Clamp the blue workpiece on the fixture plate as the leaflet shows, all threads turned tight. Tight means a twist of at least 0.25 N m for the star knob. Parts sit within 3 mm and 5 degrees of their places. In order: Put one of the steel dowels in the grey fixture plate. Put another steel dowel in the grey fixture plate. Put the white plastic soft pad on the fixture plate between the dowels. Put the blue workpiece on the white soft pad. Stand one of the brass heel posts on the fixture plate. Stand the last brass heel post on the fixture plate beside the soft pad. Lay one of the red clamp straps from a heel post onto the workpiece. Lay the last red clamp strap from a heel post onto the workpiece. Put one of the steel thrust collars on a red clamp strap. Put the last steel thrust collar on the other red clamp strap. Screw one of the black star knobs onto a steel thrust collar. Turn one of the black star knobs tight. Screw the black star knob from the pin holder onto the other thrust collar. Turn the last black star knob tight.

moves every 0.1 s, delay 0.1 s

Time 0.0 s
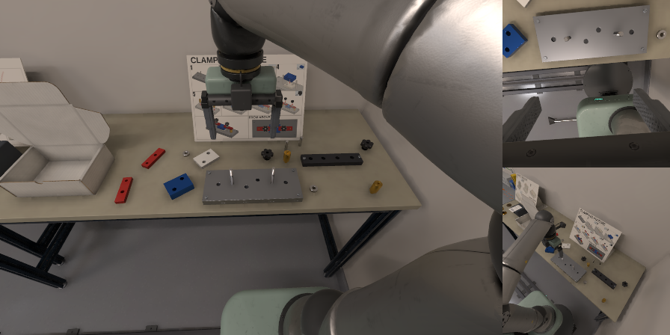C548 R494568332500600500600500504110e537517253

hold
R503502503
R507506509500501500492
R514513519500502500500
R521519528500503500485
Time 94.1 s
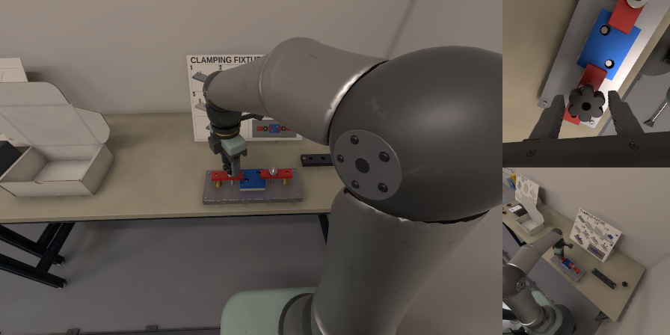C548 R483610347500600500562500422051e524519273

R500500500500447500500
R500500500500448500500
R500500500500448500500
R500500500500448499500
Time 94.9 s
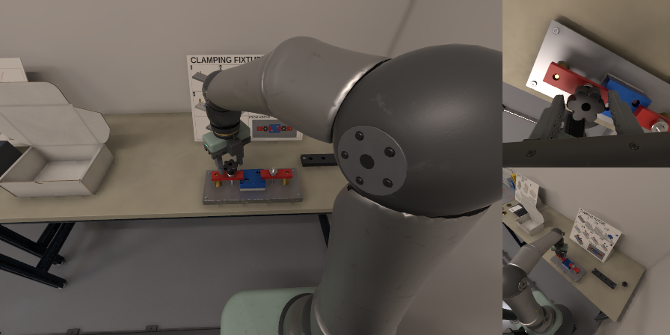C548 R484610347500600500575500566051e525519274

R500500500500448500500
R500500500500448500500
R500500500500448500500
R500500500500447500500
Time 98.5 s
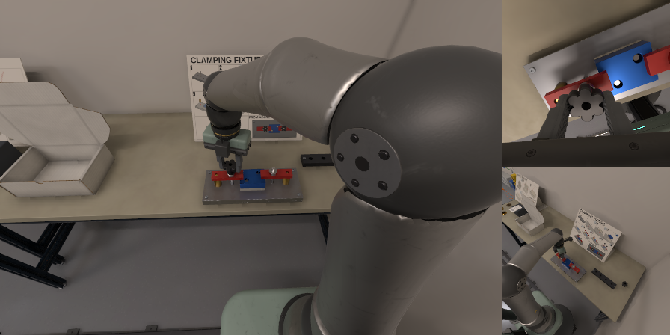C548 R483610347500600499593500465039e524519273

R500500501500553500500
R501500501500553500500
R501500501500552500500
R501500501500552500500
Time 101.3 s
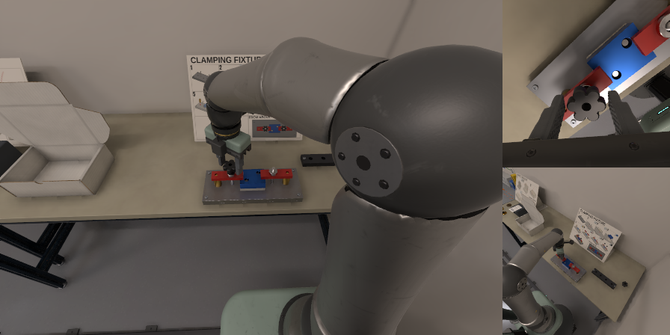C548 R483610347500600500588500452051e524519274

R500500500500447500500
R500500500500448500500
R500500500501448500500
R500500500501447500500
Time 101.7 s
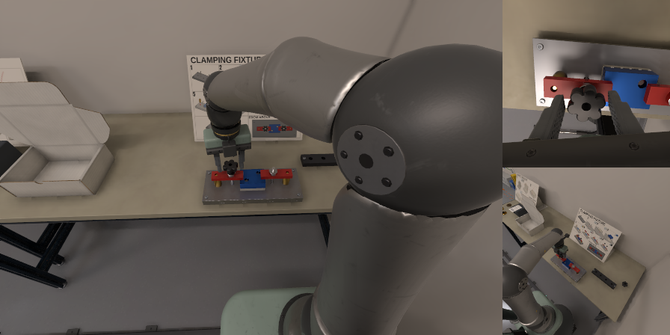C548 R483610347500600499595500530051e525519274

R500500500500448500500
R500500500500448499500
R500500500500448499500
R500500500500448500500
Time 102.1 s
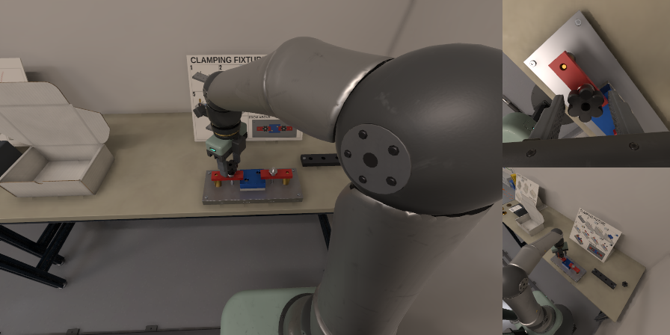C548 R483610347500600500544500590051e525519274

R500501500500447500500
R500500500500447500500
R500500500500448500500
R500500500500448500500
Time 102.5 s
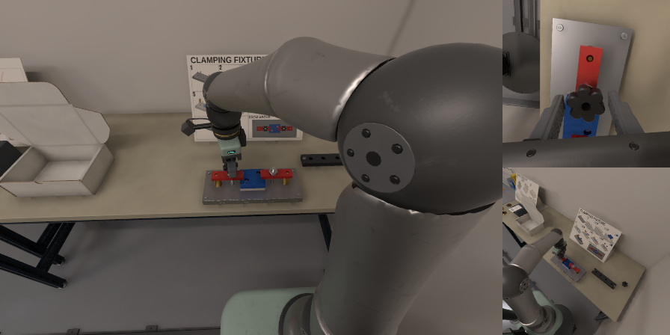C548 R483610347500600500466500594051e526519274

R500500500500447500500
R500500500500448500500e498500498
R500500500500451500500
R499500499500470500500
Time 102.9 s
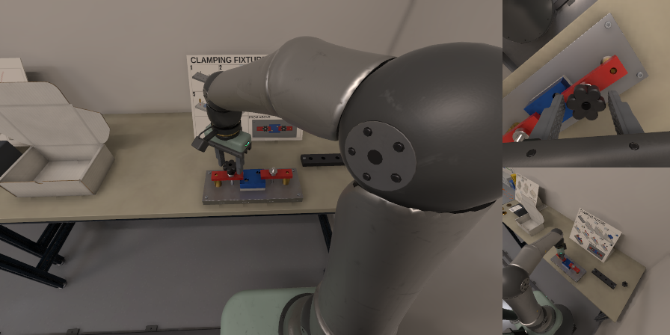C548 R484611347500600500413500549051e525519274

R501500501500490500500
hold
R500500500500500500478
hold
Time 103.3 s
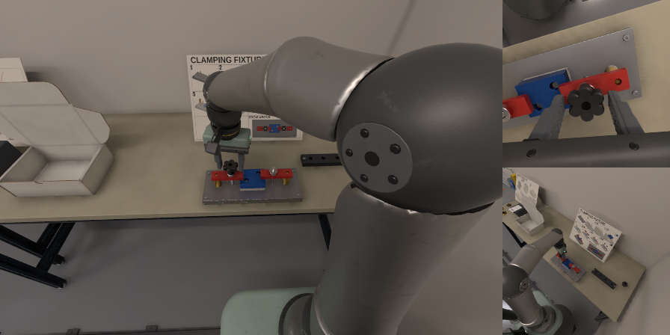C548 R483610347500600500401500514051e525519274

hold
hold
R500500500500504500500
R500500500500523500500
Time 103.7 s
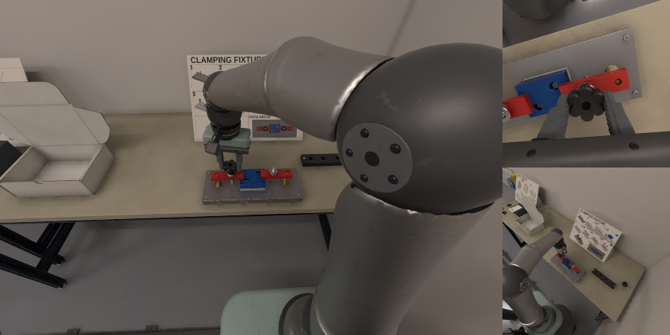C548 R483610347500600500401500515039e525519274

R500500500500542500500
R500500500500551500500
R500500500500552500500
R500500500500552500500
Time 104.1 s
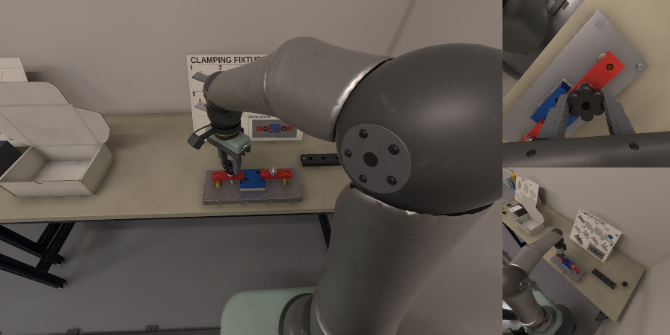C548 R484610347500600500429500571039e525519274

R500500500500553500500
R499500500500553500500
R499500500500553500500
R499500500500552500500
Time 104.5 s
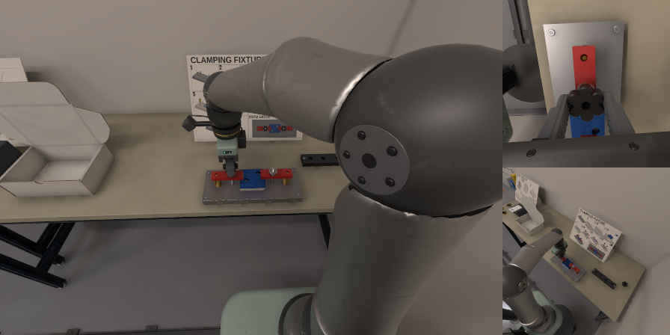C548 R484611347500600500502500600039e525519274

R499500500500552500500
R500500501500553500500
R500500501500553500500
R500500501500552500500
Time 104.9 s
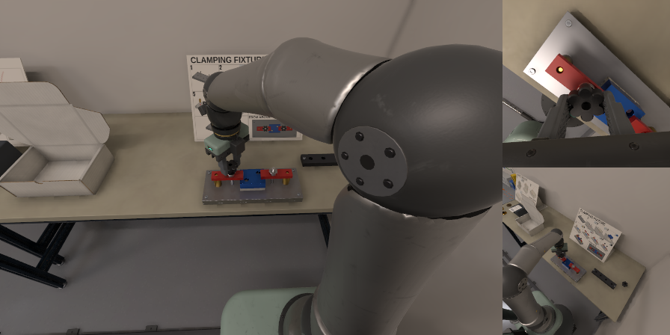C548 R484611347500600500566500575039e525519274

R500500501500552500500
R500500501500553500500
R500500501500553500500
R500500501500553500500
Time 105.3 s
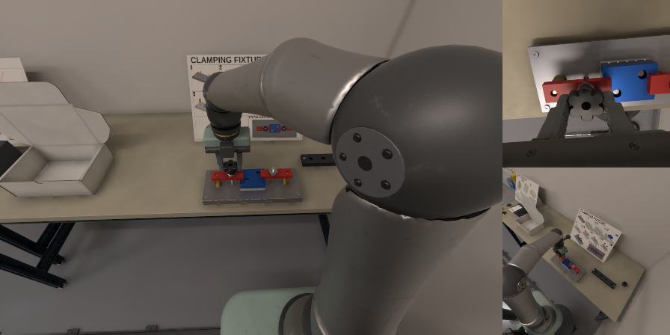C548 R483611347500600500600500494039e524519273

R500500501500552500500
R500500501500552500500
R501500501500553500500
R501500501500553500500
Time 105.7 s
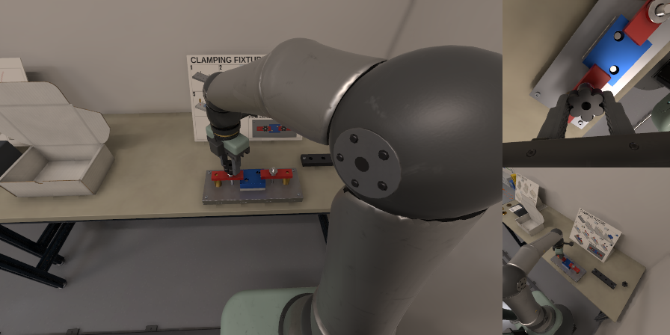C548 R483611347500600500573500431039e524519273

R501500501500552500500
R501500501500552500500
R501500500500553500500
R501500500500553500500
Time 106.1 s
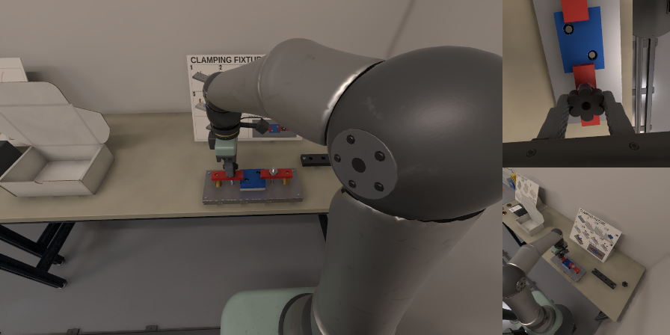C548 R483611347500600500491500400039e523519273

R501500500500549500500
R501500500500530500500
R501500500500510500500
hold
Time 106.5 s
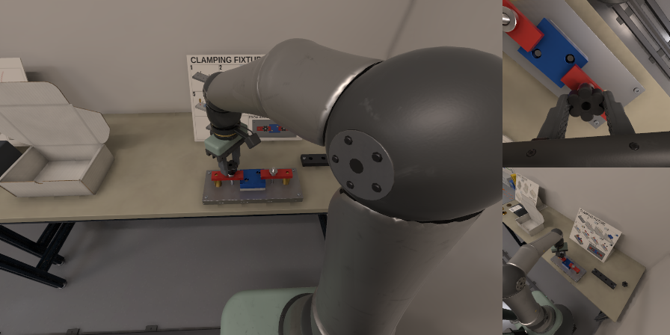C548 R483611347500600500438500421039e523519273

hold
R501500500500500500512
hold
hold
hold
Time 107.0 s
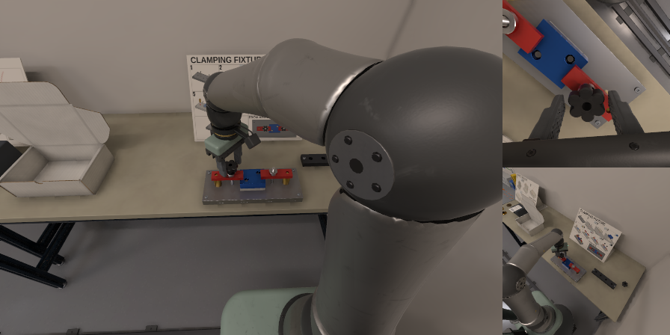C548 R484611347500600500438500422051e523519273

R500500500500488500500
R500500500500467500500
R500500500500452500500
R500500500500448500500
